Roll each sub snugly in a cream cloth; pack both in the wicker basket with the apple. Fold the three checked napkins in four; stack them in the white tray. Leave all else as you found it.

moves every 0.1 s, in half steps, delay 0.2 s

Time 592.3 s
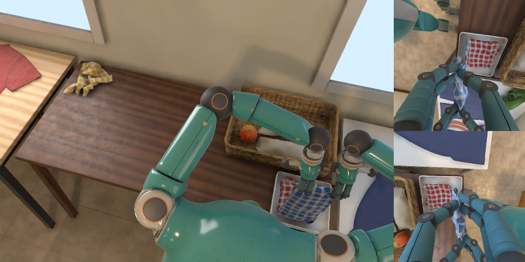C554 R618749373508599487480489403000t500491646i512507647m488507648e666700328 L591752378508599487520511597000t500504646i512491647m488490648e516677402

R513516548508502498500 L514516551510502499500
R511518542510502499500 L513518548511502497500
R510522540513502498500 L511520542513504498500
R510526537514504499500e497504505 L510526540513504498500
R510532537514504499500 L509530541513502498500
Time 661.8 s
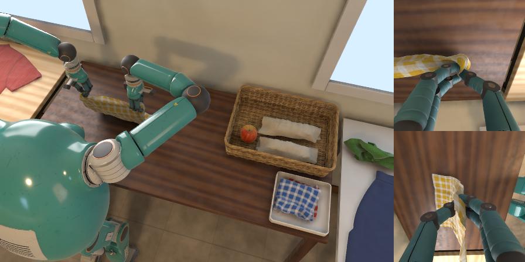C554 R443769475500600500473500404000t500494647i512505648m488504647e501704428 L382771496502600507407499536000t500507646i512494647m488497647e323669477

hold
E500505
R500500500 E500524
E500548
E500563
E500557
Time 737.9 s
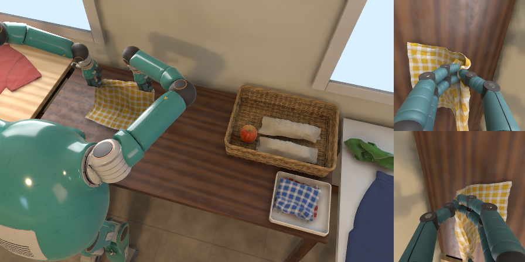C554 R450775509515596522471526408000t500494646i512504647m488503648e490711440 L389785524507597525525474593000t500507646i512493646m488495647e328689486

R490540480 L494534493494500502500
R490538478e505512496 L495530491492500502500
R490534474502498501500e507508494 L494526487490500503500
R491530469 L494522485487500504500
R491526467502500499500 L493518481487500504500
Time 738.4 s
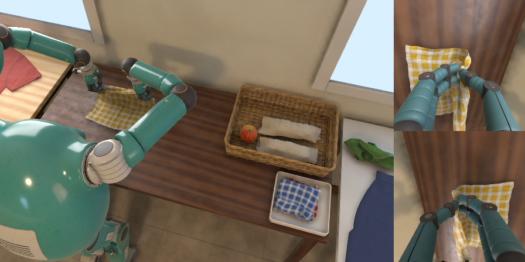C554 R448787505516596524471527408000t500494646i512504647m488503648e491716440 L388795523506598520526479594000t500507646i512493646m488495647e329695488

R490528463502500499500 L491520476487500504500
R487526462502500499500 L492516473487500504500
R487524462502500499500 L492514471485500504500
R489522462502500499500 L492512473485500504500
R490522463502500499500 L492514473485500504500
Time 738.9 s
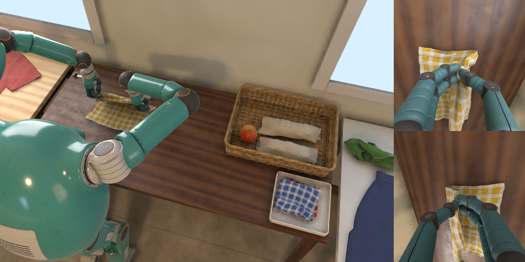C554 R445794497516595526472529409000t500494646i512504647m488503648e493719438 L386800518503600510526490596000t500507646i512493646m488495647e328699489

R490524465502500499500 L493512475483500505500
R488524466502500499500 L493510475481500505500
R488522466 L491510476481500505500
R491520467502500499500 L492510477481500505500
R491522467502500499500 L493508477481500505500
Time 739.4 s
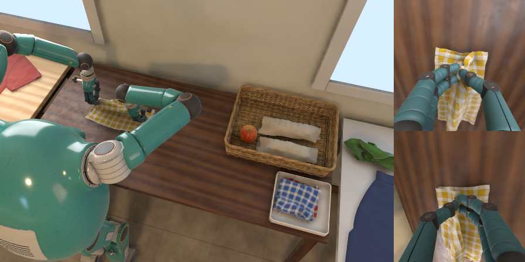C554 R442801487517595528472532409000t500494646i512504647m488503648e495723436 L383803510498600493526508596000t500507646i512493646m488495647e328704490

R491522467502500499500 L493508477481500505500
R492516473502500499500 L495506481485500504500
R495510483 L496504485488500503500
R498506492
hold
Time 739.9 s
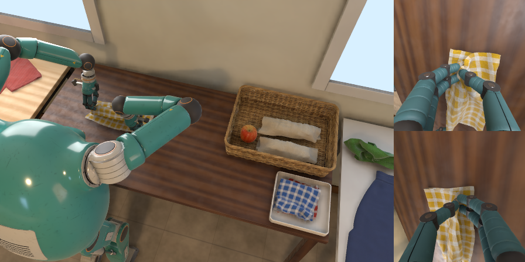C554 R440806479517594530472534410000t500494646i512504647m488503648e495728435 L381806504493597476525525593000t500507646i512493646m488495647e329709490

hold
hold
R499504498498500501500 L500506500502500499500
R499510498494500502500 L501512502504500499500e504496501
R500516500488500503500 L501518502508500498500
R500516500487500504500 L501518504510500497500
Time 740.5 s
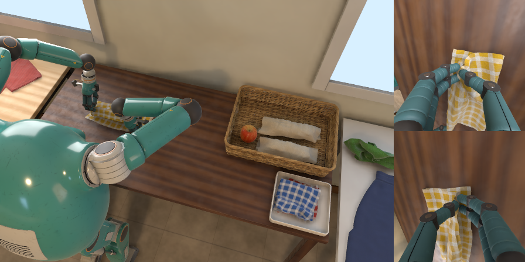C554 R439807478517594530472533410000t500494646i512504647m488503648e495728435 L381806503493596474525527593000t500507646i512493646m488495647e329710490

R500514500487500504500 L499518504513500496500
R500514500488500503500 L499518504515500496500
R500512500488500503500 L499516504515500496500
R500512500488500503500 L501516504515500496500
R500512500490500503500 L501518502517500495500
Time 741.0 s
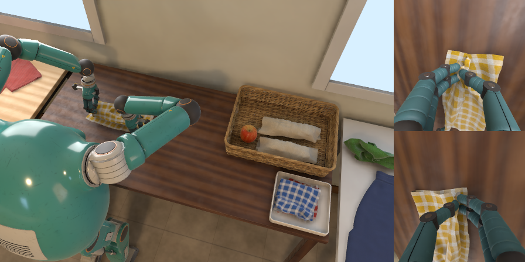C554 R439812477514597519471522407000t500494646i512504647m488503648e494730436 L381811504495599484526517595000t500507646i512493646m488495647e329708490

R500510500494500502500 L500518500515500496500
R500506500496500501500 L499514498513500496500
R502504499 L499510498510500497500
R502502499498500501500 L500506500
hold
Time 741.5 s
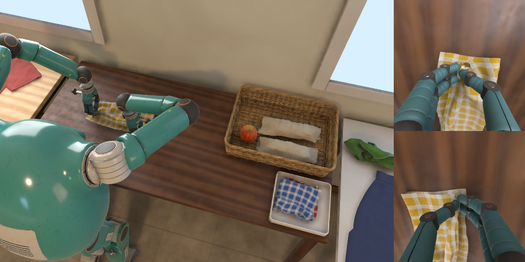C554 R439814477512599512471515406000t500494646i512504647m488503648e493731436 L382815504499600498526502596000t500507646i512493646m488495647e330706490

hold
hold
R501494504502500499500 L499494504
R502484508504500499500 L500484508
R504474513506500498500 L503474512
R504468515508500498500 L504468515
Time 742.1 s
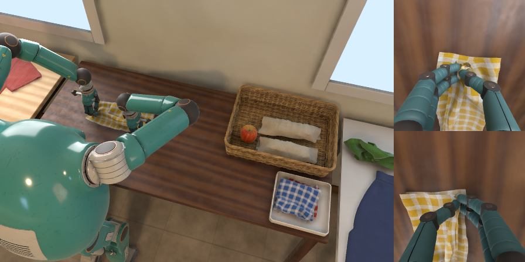C554 R439814477512599511471514405000t500494646i512504647m488503648e493731436 L382816505500600500526500596000t500507646i512493646m488495647e330706490

R505464519508500498500 L505466519
R506464521508500498500 L505466519
R507466523508500498500e499474502 L506468521
R508466527508500498500 L507470523502500499500
R509466531506500498500 L507472525508500498500
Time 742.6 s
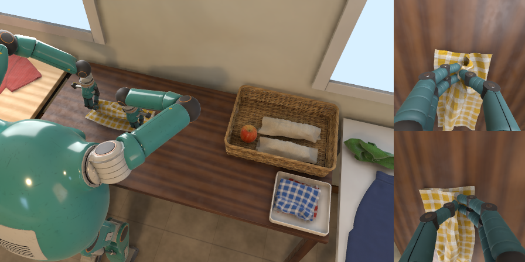C554 R440806482514598517471521407000t500494646i512504647m488503648e494726436 L383808509500600500526500596000t500507646i512493646m488495647e329702490

R509468533506500498500 L507474525512500497500
R510466537 L508472527513500496500
R511464538504500499500 L509472531513500496500
R510466543506500498500 L509476531513500496500
R512470542506500498500 L509478531513500496500
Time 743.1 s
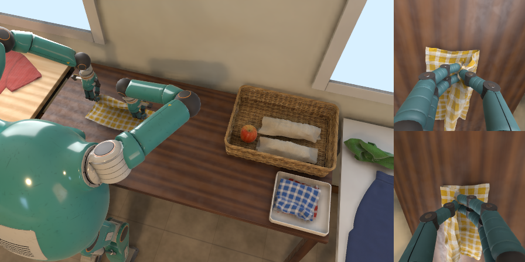C554 R443796490515596523471526408000t500494646i512504647m488503648e494720437 L385800516502600507526493596000t500507646i512493646m488495647e328698489

R511474540504500499500 L507482531514500498500
R511476538504500499500 L507484531513500496500
R508482537504500499500 L508488529513500496500
R508484537504500499500 L508488529513500496500
R510486537504500499500 L508490529512500497500e512492497
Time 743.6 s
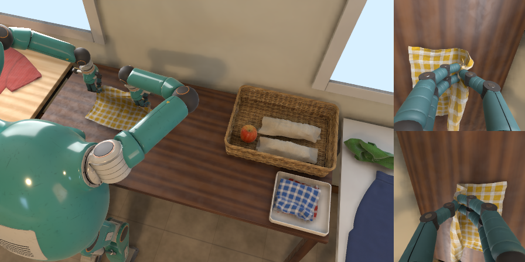C554 R446788501516595527471530409000t500494646i512504647m488503648e492717439 L387794524505598519526480595000t500507646i512493646m488495647e329694488

R509488533504500499500 L508492527512500497500
R507492525504500499500 L505496519512500497500
R504498515 L504500513510500497500
R502504506502500499500 L502504506504500499500
R499514496 L500510500496500501500
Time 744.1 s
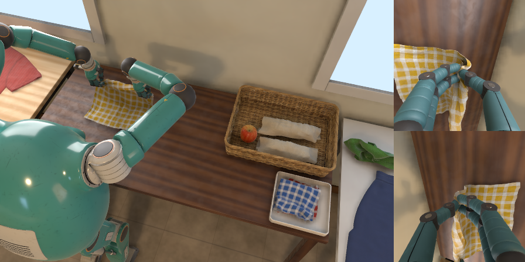C554 R448785510517594529472533410000t500494646i512504647m488503648e490716441 L389792532508595530525469592000t500507646i512493646m488495647e330692487

R499528488 L499518496492500502500
R498534486 L498524494492500502500
R495536483 L498526492492500502500
R495534481 L497524490490500503500
R494530479 L497520488488500503500
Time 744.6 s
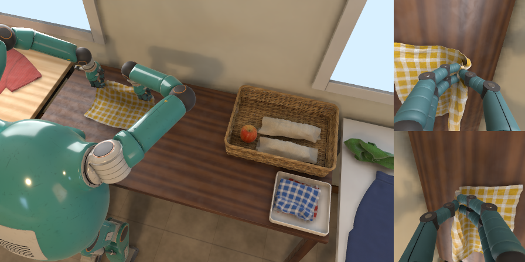C554 R448790509517594530472534410000t500494646i512504647m488503648e490718440 L389795532508596528525471592000t500507646i512493646m488495647e331695488

R493526475 L496516487488500503500
R492524471 L495514481487500504500
R491522467 L495512474485500504500
R492520463e509504493 L492510473485500504500
R490520459e509504493 L492510471485500504500
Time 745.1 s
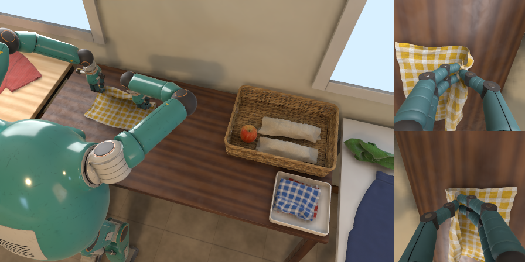C554 R446798503517594530472534410000t500494646i512504647m488503648e491722439 L388800528505598518526482595000t500507646i512493646m488495647e331700489

R489518462 L492510471485500504500
R490518463 L492510473485500504500
R490516465498500501500 L493512475485500504500
R490516465 L493512475483500505500
R490516465498500501500 L493510477483500505500
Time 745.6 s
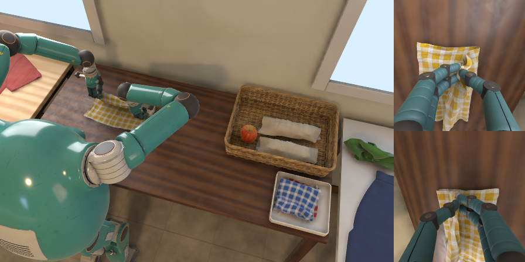C554 R443803493517594530472534410000t500494646i512504647m488503648e493724437 L386803520501600504526496596000t500507646i512493646m488495647e331703490

R490514465496500501500 L493508477483500505500
R491512467 L493510477483500505500
R491512469498500501500 L494510479483500505500
R493510475498500501500 L495508483487500504500
R495506483 L497504488490500503500
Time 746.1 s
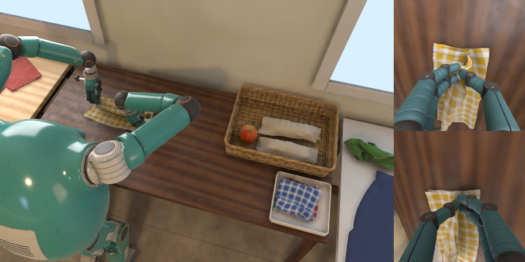C554 R441807484517594528472532410000t500494646i512504647m488503648e494727436 L384806513497599488526513596000t500507646i512493646m488495647e331708490

R497504490498500501500 L498502494
hold
R500500500 L500500500
hold
R501498502
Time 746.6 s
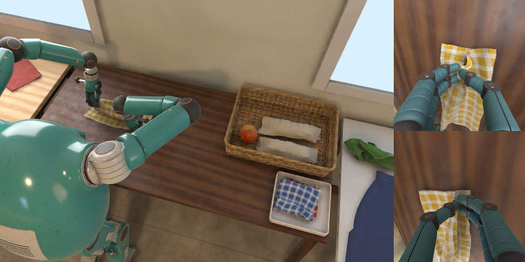C554 R439809480516595527472531409000t500494646i512504647m488503648e494728435 L383807510494598480526521594000t500507646i512493646m488495647e332711490

R502492506 L501496504502500499500
R503484512 L500490508506500498500
R505476517 L501486512512500497500
R507470523 L502484514513500496500
R508468529 L502482516515500496500
R507470531 L501482518515500496500
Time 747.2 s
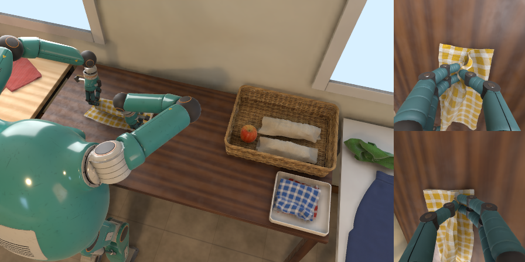C554 R440805482516595527472531409000t500494646i512504647m488503648e494726436 L384805512496599485526516595000t500507646i512493646m488495647e331708490

R507472533 L504482522515500496500
R508472535 L505484524515500496500
R510474537 L505484524515500496500
R508476537 L505486524513500496500e503478497
R509478539502500499500 L505486526515500496500e505478496
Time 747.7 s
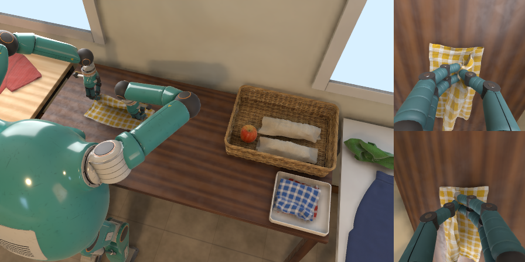C554 R442797490516595527472531409000t500494646i512504647m488503648e494721437 L385801517500600499527501596000t500507646i512493646m488495647e329702490

R510480541504500499500 L506486527515500496500
R511478545506500498500 L507484531517500495500
R512480549 L507488533515500496500
R515482552506500498500 L510488535515500496500
R513484553506500498500 L508488537518500497500
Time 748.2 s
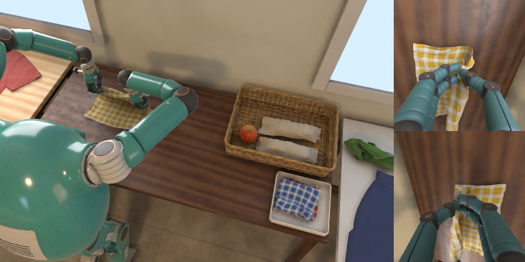C554 R444792500516594528472532410000t500494646i512504647m488503648e492719439 L386797524503599511526488596000t500507646i512493646m488495647e329697489

R512486551506500498500 L508490535517500495500
R511490547506500498500 L507494533517500495500
R510496543506500498500 L507498533515500496500
R511500538506500498500e486498510 L509502531512500497500
R510504537508500498500 L508504527512500497500
